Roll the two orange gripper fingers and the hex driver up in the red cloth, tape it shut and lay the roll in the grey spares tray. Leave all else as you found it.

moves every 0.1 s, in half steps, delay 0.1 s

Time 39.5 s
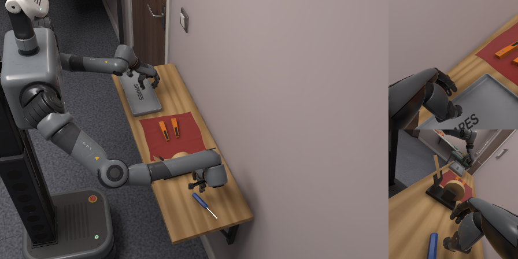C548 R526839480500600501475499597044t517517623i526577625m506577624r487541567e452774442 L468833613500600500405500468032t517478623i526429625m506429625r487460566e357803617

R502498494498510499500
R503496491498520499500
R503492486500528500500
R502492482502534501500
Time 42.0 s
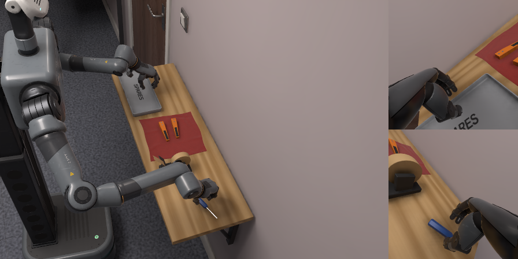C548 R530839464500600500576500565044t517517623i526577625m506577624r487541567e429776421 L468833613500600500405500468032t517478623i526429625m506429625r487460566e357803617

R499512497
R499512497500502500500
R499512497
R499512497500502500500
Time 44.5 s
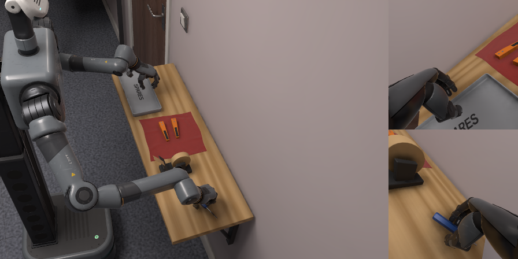C548 R530848463500600500577500564026t517525623i525567625m506568624r487541567e429779423 L468833613500600500405500468032t517478623i526429625m506429625r487460566e357803617

Rt500508500i499494499m500495500
Rt500500499i500497499m500500499
Rt501505498i500495499m500498499r500500498
R500502500t501509497i499493498m500495498r500500497
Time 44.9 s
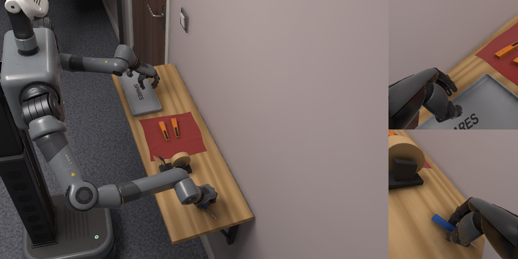C548 R530847463500600500577500564016t516529624i525561625m506562625r487541567e429779423 L468833613500600500405500468032t517478623i526429625m506429625r487460566e357803617

Rt501512497m500495498r500500497
Rt501512497i499493498m500494498r500500497
Rr500500497
R499486502r500500497
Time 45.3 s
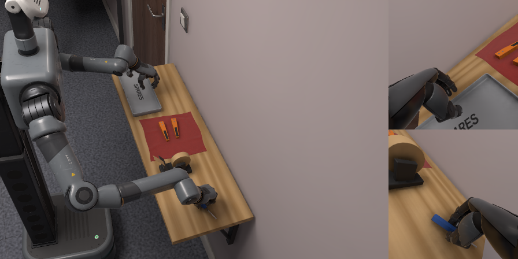C548 R530848463500600500577500564015t516530623i525560625m506561624r487541564e429779423 L468833613500600500405500468032t517478623i526429625m506429625r487460566e357803617

R499462504t502512497m500495498r500500497
R496434511498502499500
R490416522498504499500r500501497
R487408536498504499500
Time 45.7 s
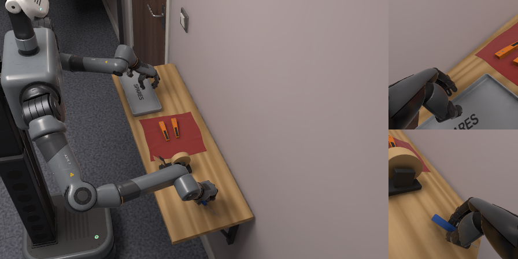C548 R529840464500600500578500563014t517530624i525560625m506561625r487541560e428777421 L468833613500600500405500468032t517478623i526429625m506429625r487460566e357803617

R481412553496506499500
R477424568496508499500r500501498
R473440580496510499500
R468454588494512498500
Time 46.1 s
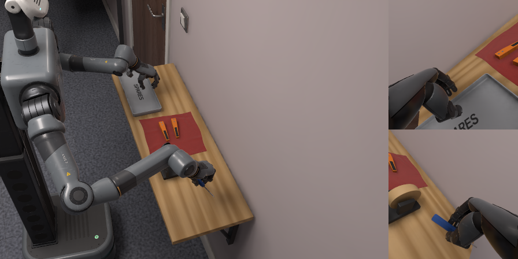C548 R526824473501600498580500560014t517530624i525560625m506561625r487542558e428773418 L468833613500600500405500468032t517478623i526429625m506429625r487460566e357803617

R466466594494512498500
R465478596494512498500
R466488598494512498500
R466498600494512498500
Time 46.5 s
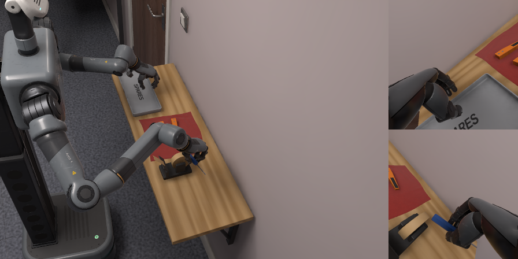C548 R519814494503600493586501552014t517530624i525560625m506561625r486542556e432777423 L468833613500600500405500468032t517478623i526429625m506429625r487460566e357803617

R464506600494512498500
R464512600494512498500
R464518598495512496500
R465524596495512496500
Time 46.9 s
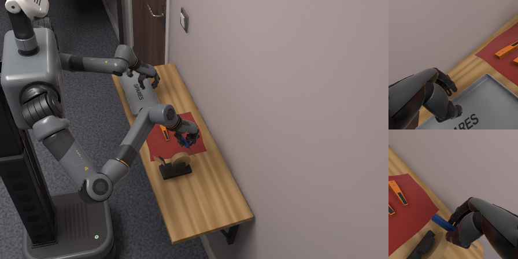C548 R511815515504599489590502543014t517530624i525560625m506561625r486542556e439784436 L468833613500600500405500468032t517478623i526429625m506429625r487460566e357803617

R465530596494510498500
R466536594494510498500
R467544590494512498500
R470554583495510496500
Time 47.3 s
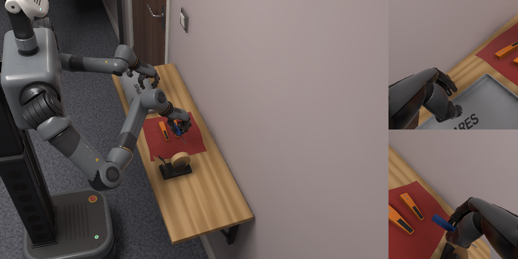C548 R504821536505599484593501536014t517530624i525560625m506561625r486542556e443791453 L468833613500600500405500468032t517478623i526429625m506429625r487460566e357803617

R473562575495508496500e502514571
R479564558496508499500e499512555
R487556536e493510536
R494540517e492508516
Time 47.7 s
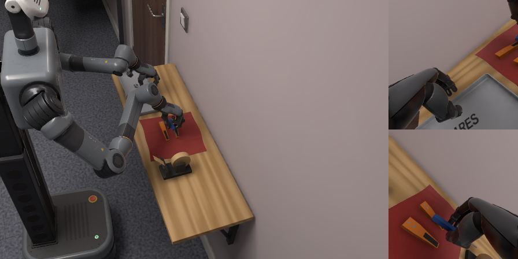C548 R498833552505598480596501529014t517530624i525560625m506561625r486542556e443794468 L468833613500600500405500468032t517478623i526429625m506429625r487460566e357803617

R498518506
hold
R499500497
hold
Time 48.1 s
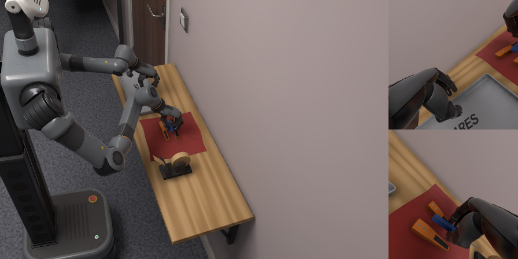C548 R497839554505598480596501528014t517530624i525560625m506561625r486542556e442795470 L468833613500600500405500468032t517478623i526429625m506429625r487460566e357803617

R500502500
R499506502500502500500
R499510502
R499510502
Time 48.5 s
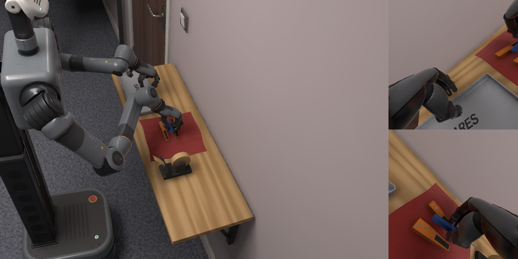C548 R497840554505598480596501527014t517530624i525560625m506561625r486542556e442795470 L468833613500600500405500468032t517478623i526429625m506429625r487460566e357803617

R499510504501500498500
R499510502
R500510500
R500512500
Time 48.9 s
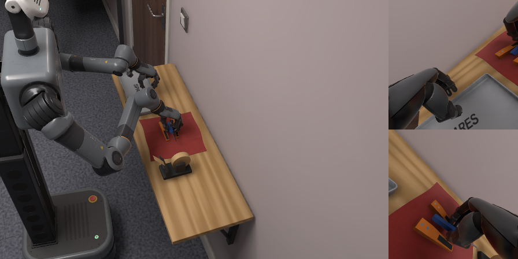C548 R497842554506598480596500527014t517530624i525560625m506561625r486542556e441796471 L468833613500600500405500468032t517478623i526429625m506429625r487460566e357803617

R500512500
R500510500
R500500500
hold
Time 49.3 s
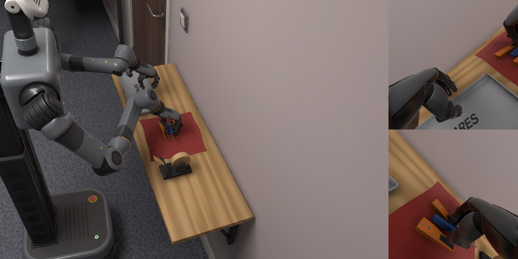C548 R497843555506598480596500527014t516530623i525560625m506561625r486542556e441796471 L468832613500600500405500468032t517478623i526429625m506429625r487460566e357803617

hold
hold
hold
hold
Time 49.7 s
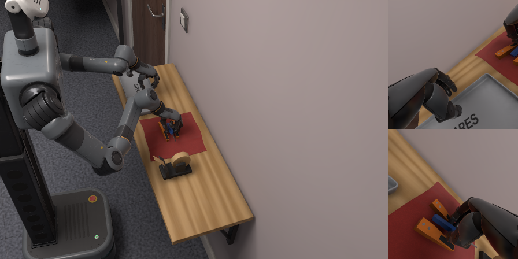C548 R497843555506598480596500527014t517530624i525560625m506561625r486542556e441796471 L468833613500600500405500468032t517478623i526429625m506429625r487460566e357803617

R500498500
R500496500
hold
hold
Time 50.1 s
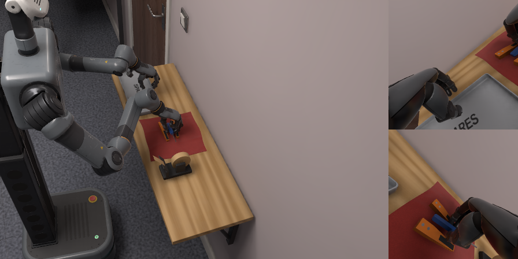C548 R497843555506598480596500527014t517530624i525560625m506561625r486542556e441796471 L468833613500600500405500468032t517478623i526429625m506429625r487460566e357803617

hold
Rt500506499i500496499m500497499
Rt499500500i500499500m500499500
Rt500499500i500501500m500501500
Rt500499500i500502500m500502500
Rt501499500i500503500m500503500
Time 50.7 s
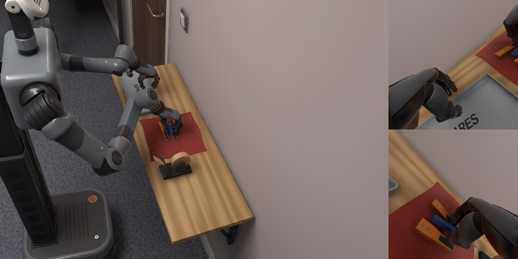C548 R497843555506598480596500527017t516528624i525561625m506561625r486542556e441796471 L468833613500600500405500468032t517478623i526429625m506429625r487460566e357803617

Rt500498500i500503500m500503500
Rt500493500i501510500m500508500r500499504
Rt500495500i501508500r500498506
Rr500498508
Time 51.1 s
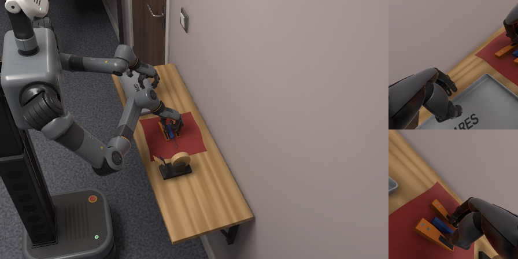C548 R497843555506598480596500527024t516525624i525566625m506566625r487542557e441796471 L468833613500600500405500468032t517478623i526429625m506429625r487460566e357803617

hold
Rr500500504
hold
hold
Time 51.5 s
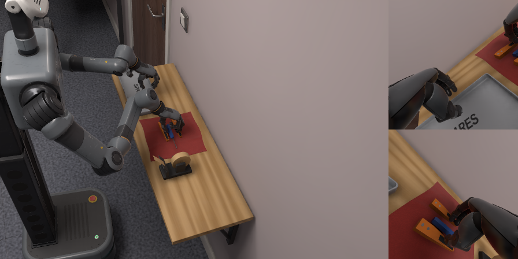C548 R497843555506598480596500527033t517522624i526571625m506571625r487540566e441796471 L468833613500600500405500468032t517478623i526429625m506429625r487460566e357803617

Rr500500501
hold
R500498500
R500492500
R500486500
R500478500 L512500490
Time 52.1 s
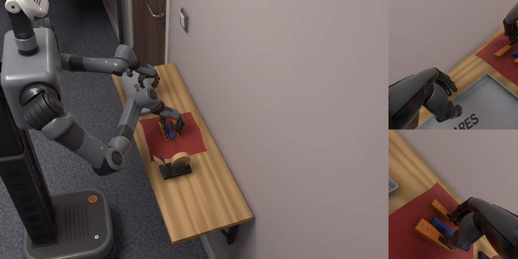C548 R497842555506598480596500527033t516522624i526571625m506571625r487540567e441796471 L468833613500600500405500468032t517478623i526429625m506429625r487460566e357803617

R501468498 L535502474
R510466491502500501500 L559504455500502500500
R525470477506500502500 L579506441500504500500
R547480459509500503500 L590506433
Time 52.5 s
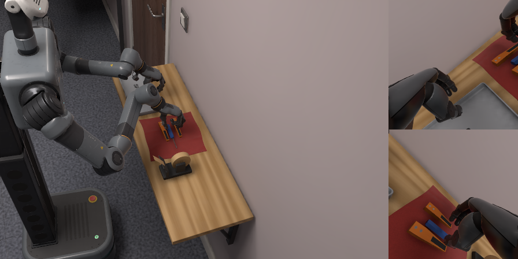C548 R498835554506598481596500527033t517522624i526571625m506571625r487540567e442795470 L477833606500600500405500469032t517478623i526429625m506429625r487460566e365805615

R566494441513500505500 L592506429500502500500
R576502432518500504500 L591506431501504498500
R579508429518500504500e503484446 L590506433
R569510438516500504500e505482457 L579506439501502498500
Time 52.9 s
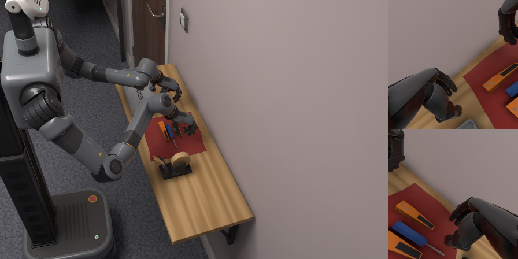C548 R512834541502600492596500527033t517522624i526571625m506571625r487540567e443794461 L496835592500600500404500471032t517478623i526429625m506429625r487460566e385805608

R556508452512500502500 L563504450500502500500
R532506469508500501500 L541504470498502499500
R513502488 L517500489
R500498500502502501500
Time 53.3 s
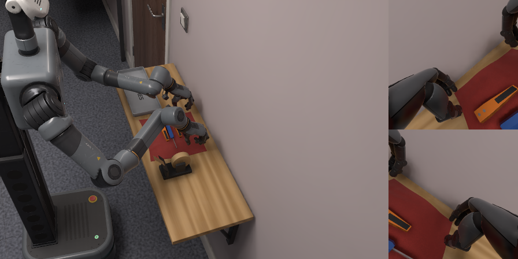C548 R523836532500600499596500527033t517522624i526571625m506571625r487540567e443791454 L508836582499600500404499473032t517478623i526429625m506429625r487460566e399803602

L497498501
R499500502500500500500
hold
R501500498500498500500t500502500i500499500m500499500 L500500500500502500500t500499500
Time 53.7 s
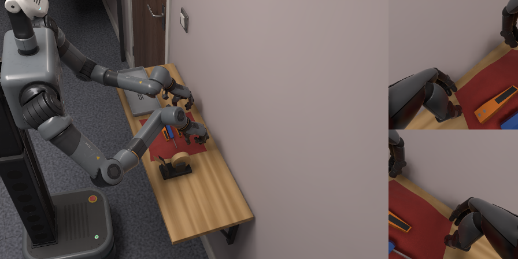C548 R522836533500600500596500527033t517522624i526571625m506571625r487540567e443791454 L508836583500600500404500472032t517478623i526429625m506429625r487460566e399803602

R500500500500490500500 L503500499501510498500t500495499i500502499m500502499r500499499
R503500503500482500500 L504500499503518499500t500499500i500501500m500501500r500499500
R504500506500474500500 L506500500503526499500t500497500i500502500m500502500
R507500505500466500500 L507500498503534499500t500494499i500503500m500503499r500500498
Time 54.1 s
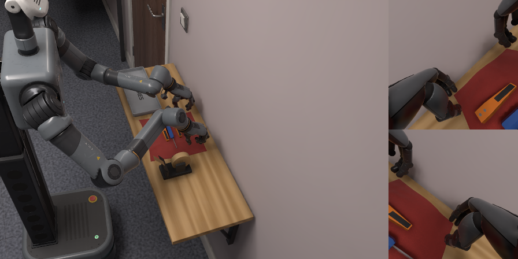C548 R523836533500600500593500536030t517524624i526570625m506570625r487540567e444790454 L509836582501600501402501482029t517475623i526430624m506430624r487459566e399802603

R509502505500464500500 L508500496503536499500t500501500i500500501m500500501r500500501
R509502505500464500500 L507500498503536497500i500499500m500499500
R506500506500462500500 L507502498503538497500
R506500506502462501500 L509502499503538499500m500499500
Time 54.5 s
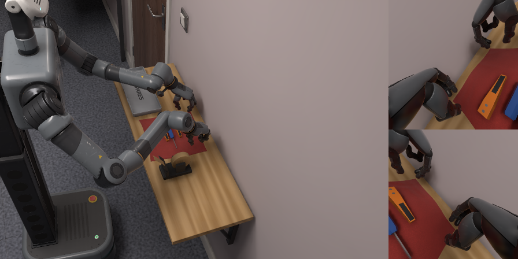C548 R524837535500600499580501560030t517524624i526570625m506570625r487540567e447786451 L511836582503600503400502509028t517475623i526431625m506431624r487459567e400800608

R507502505502464501500 L509500499503536499500
R507502505500464500500 L507502498503536499500
R507502505500462500500 L507500498503536499500
R506502506500462500500 L508502501503536499500
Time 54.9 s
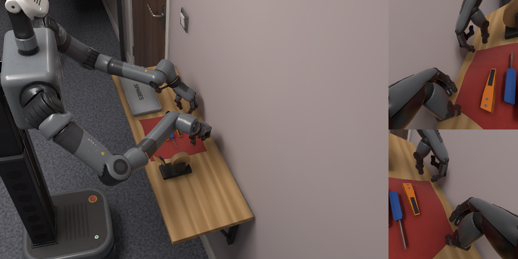C548 R526837536500600499561501579030t517524624i526570625m506570625r487540567e451781451 L512837582505600505407503536029t517476623i526430624m506430625r487459567e402796613

R506502506500464500500 L509502499503536499500
R506502506500464500500 L507502498503536499500
R506504506500464500500 L508502496503536499500
R507504505500462500500 L509502499503538499500
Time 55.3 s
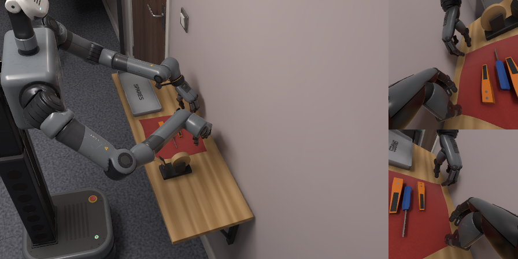C548 R527838537500600499537501593030t517524624i526570625m506570625r487540567e455777454 L514837581507600506420502560029t517476623i526430624m506430625r487459567e406792617

R509502505502462501500 L508504501503538499500
R508504507500464500500 L507504498503536499500
R506506506500464500500 L507506498503536499500
R507506505500462500500 L507508498503536499500
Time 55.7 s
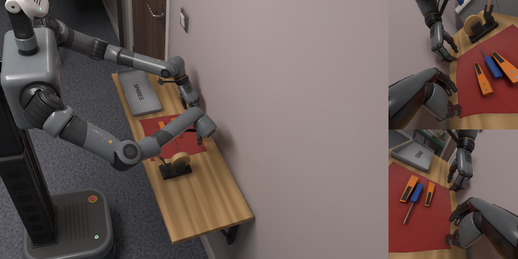C548 R529839538500600499510501599030t517524624i526570625m506570625r487540567e459774461 L516838581510599506439502579029t517476623i526430624m506430625r487459567e412787618

R507508505500462500500 L507510498503536499500
R506512506500464500500 L507510498503536499500
R506516506500472500500 L507512498503530499500
R504516506500480500500 L505516498503520499500
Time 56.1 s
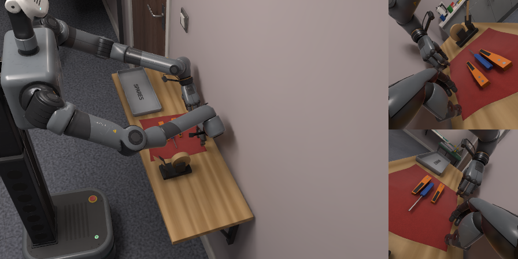C548 R530841540500600500483500599030t517524624i526570625m506570625r487540567e463770474 L518840581513599504463501593029t517476623i526430624m506430625r487459567e418782616

R501510503498488499500 L502510501501510498500
L500504500500504500500
R499500497
hold
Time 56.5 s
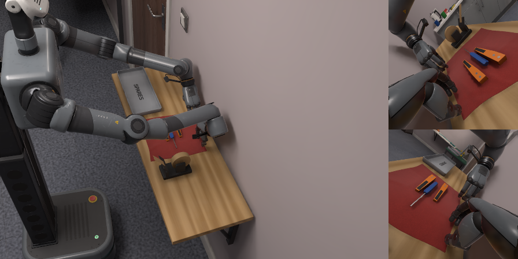C548 R531843540500600500476500597030t517524624i526570625m506570625r487540567e463767484 L518842580513599504469500595029t517476623i526430624m506430625r487459567e421781613

R501502498 L500500500
R502510501 L502510501
R501518503 L501518503
R502518501 L500520500
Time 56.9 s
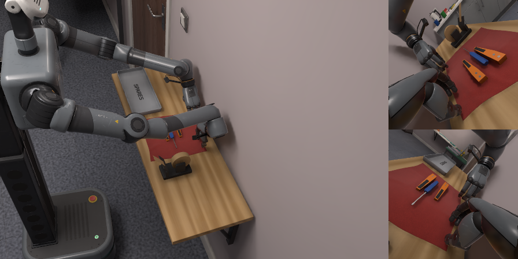C548 R531845540500600499476501597030t517524624i526570625m506570625r487540567e463767486 L519844580513599504469500595029t517476623i526430624m506430625r487459567e421781613

R500516500 L499518502
R496510499 L500510500
R496504499500500500500
hold
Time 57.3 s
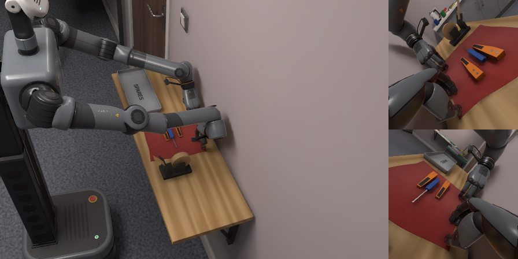C548 R530847540500600499476501597030t517524624i526570625m506570625r487540567e463764493 L519846581513599504469500595029t517476623i526430624m506430625r487459567e422781611

hold
R500502500i500500499
L500502500i500499501
L500506500
Rt501499499 L500510500
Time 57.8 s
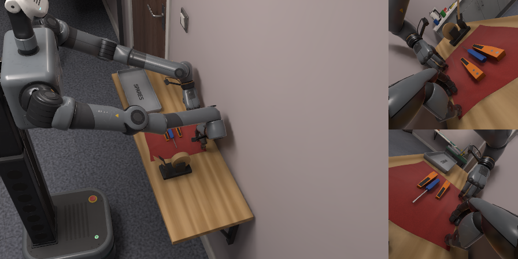C548 R530847540500600499476501597030t516524624i526570624m506570625r487540567e463765493 L519846581513599504469500595029t517476623i526431625m506430625r487459567e422781611

hold
Li500497500
hold
Ri500501500m500499499
Rt500504500i500499500m500497499r500500499 Li500496501
Rt500509499i500497500m500496499r500500497
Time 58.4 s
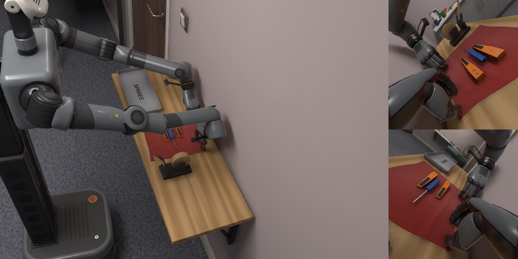C548 R530847540500600500476500597031t517523623i526570624m506569624r487540567e463765493 L519847580514599503469501595029t517476623i526431624m506430625r487459567e422781611

Rt500512498i500495499m500495499e499494515
R502502501t500508498i500495499m500496499r500500497
Rt500502500i500497500r500500497e500494513 Li500496501
Rt499490502i500504501m500506501r500500503 Li500496501
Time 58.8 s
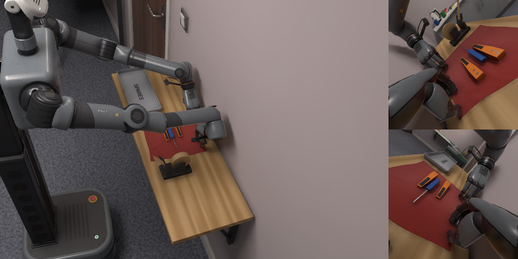C548 R530848540500600500476501597015t517533621i525566623m506564623r487540564e462764494 L519847580513599503469501595029t517476623i526431624m506430625r487459567e422781611

Li500495501
Ri500505501
R501502498t500496501i500504501m500502501
R504502499500502500500i500504501e499512480
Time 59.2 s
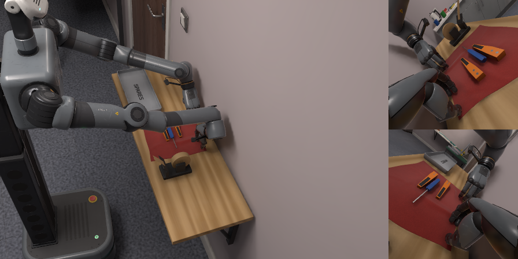C548 R530848540500600500476501597027t516525623i526569624m506569624r487540566e463764495 L519847580513599503469501595029t517476623i526431624m506430625r487459567e422781611

R508502501501506496500t501498500e497544427
R503502499502508494500i500502500
R497502497503508492500
R496502499502506494500t500501500i500499500 Li500495502
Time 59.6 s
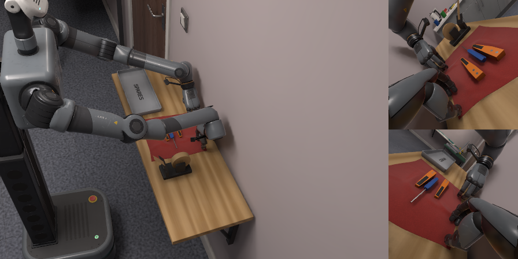C548 R531847540502600500480500598032t517523623i526572625m506570625r487540567e462770484 L519847581514599503469501595030t517476623i526430624m506430625r487459567e422781611

R499504502501504498500t500501500i500498500
hold
hold
Li501494501
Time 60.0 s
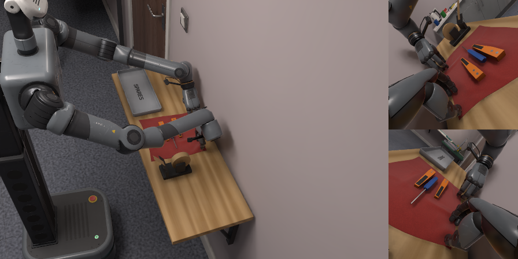C548 R530847540505600501483500599030t517523623i526570625m506570625r487540567e461773478 L519846581514599503469501595029t517476623i526431625m506430625r487459567e422781611

Ri500500499
Li501494500
R503506499
R503508499t499500500
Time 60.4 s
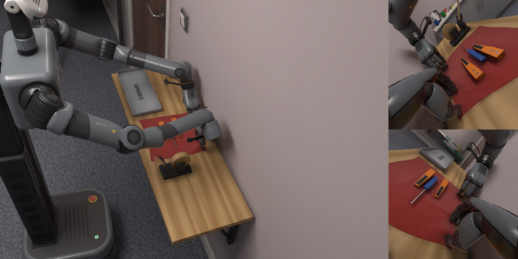C548 R530848540505600501483500599030t517524623i526570624m506570625r487540567e461773478 L519846581514599503469501595029t517476623i526430625m506430625r487459567e422781611

Ri500500501
R502508501
Rt499499501
hold
Ri500500501m500499500 Lm500501500
R502508501t500505500i500495500m500495500 L501510496t500496500i500503500m500505500
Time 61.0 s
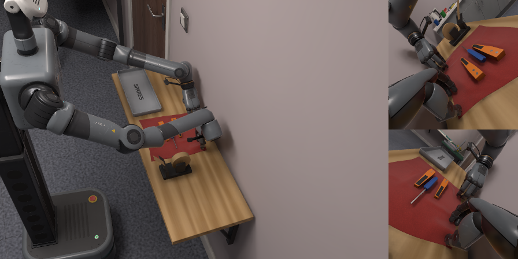C548 R530847540505600501483500599029t517524624i526569625m506570625r487540567e461773479 L519847581514599504469501595030t517476623i526430624m506430625r487459567e422781611

R501508504t500506500i499494500m500495500 L503508492i500504500
R497508508i499493500m500495500 L502508490i500504500m500505500
R497506508t500506500i499493500m500495500 L502508490t500497500i500503500m500505500
R497506509t500506500i499493500m500495500 L502508490i500503501m500505500
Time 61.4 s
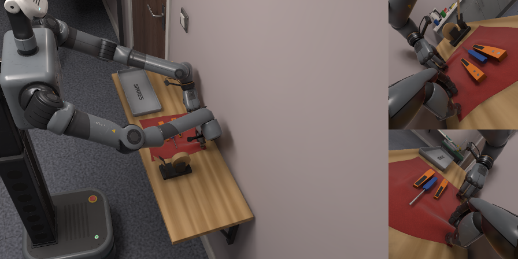C548 R530847541505600501483500599021t516528624i525564625m506565625r487540567e461773479 L519847579513599504469501595021t517473623i525435624m506435625r487459567e422781611

R495506509t500506500i499493500m500495500 L503506491t500497500m500505500
R495506509t501506500i499493500m500494500 L503506491t500496500i500501501m500505500
R497506508t501507500i499493500m500494500 L502508490t500496500i500502501m500505500
R497506508t501507500i499493499m500494500 L501506492t500496500i500502501m500505500
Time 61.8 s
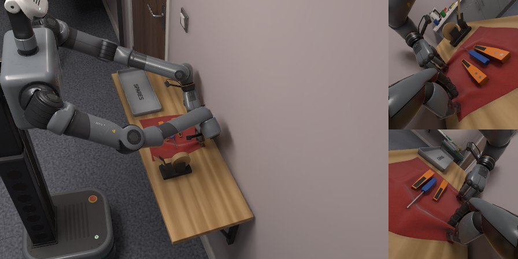C548 R529847543505600501483500599007t516534624i524555625m506559625r487540567e460774479 L519847577513599504469500595012t517470623i525442624m506441625r487459567e423781609

Rt500508499m500494499 Lt500496500i500501501m500506500
Rt501510499m500494500 L500508500t500496500i500502501m500506500
Rt501505499i500497499m500494500 Lt500496500i500502501m500506500
Rt502508498i500496499m500499499 Lt500496500i500503501m500505500
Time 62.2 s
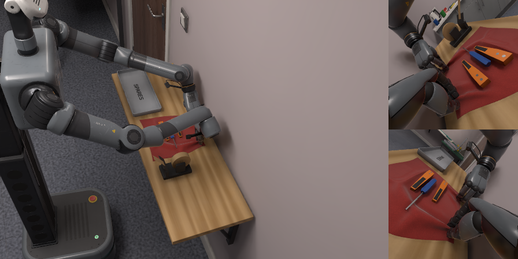C548 R529847544505600500483500599000t515536625i524552625m506552625r487540567e460774479 L520847576514599504469500595001t517465623i524447624m506448625r487459567e423781609

R502506501t503518495i499491497m500495497r500500499 Lt500495500i500504500
Rt504526491i499487495m500491495r500500497 Lt500494500i500504499
Rt505529489i499486494m500488494 Lt500497499i500501499
Rr500500497 Lt501488496i499506498m500506496r500500498
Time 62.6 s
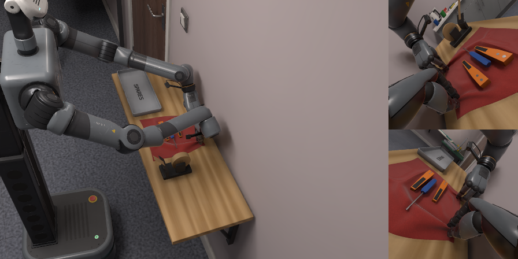C548 R529847544505600501483500599000t515538625i524551625m506552625r487540565e460774479 L520847576514599504469500595000t517464625i524450625m506451626r487459567e423781609

Ri499486494r500500497 L501508503t502481493i499511496m500510494r500500497
Rr500500497 Lt503475491i499513495m500512493
Rr500500497 Lr500500497
Rr500500497 Lr500500497
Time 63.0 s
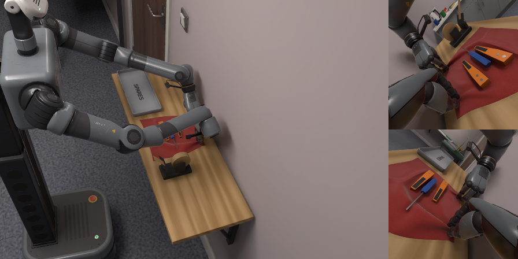C548 R529847544505600501483500599000t515538625i524551625m506551625r487540561e460774479 L520847576513599504469500595000t516463624i524450625m506452625r487459564e423781609

R500504500 Lr500500497
Rr500501498 Lt503476490r500500497
Lr500500497
Rr500501499
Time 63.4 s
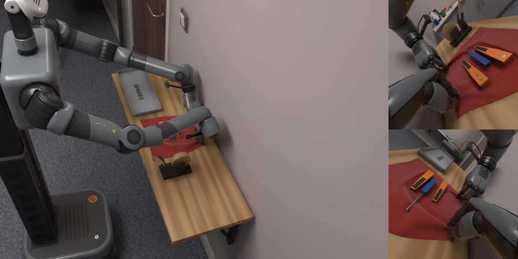C548 R529847544505600501483500599000t515538625i524551625m506551625r487540559e460774479 L520847576513599504469500595000t516463624i524450625m506452625r487459561e423781609

Rr500501499 Lr500499497
Rr500501499
Rr500501499
Lr500499499
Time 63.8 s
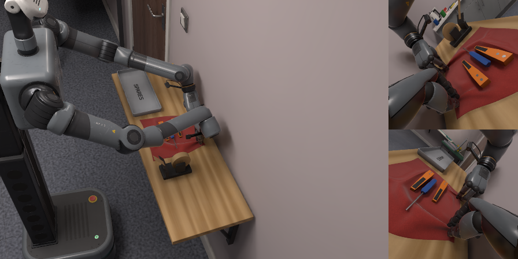C548 R529847544505600501483500599000t515538625i524551625m506551625r487542557e460774479 L520847576513599504469500595000t516463624i524450625m506452625r487458557e423781609

hold
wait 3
R492490497503500492500 L490488503502500494500
R481474495506500483500t504526490i499487494m500490494 L477468500504500489500t503478492i499511495m500510494
R464462489506500479500t504524491i499487495m500490495 L460458492505500485500t503479493m500509495
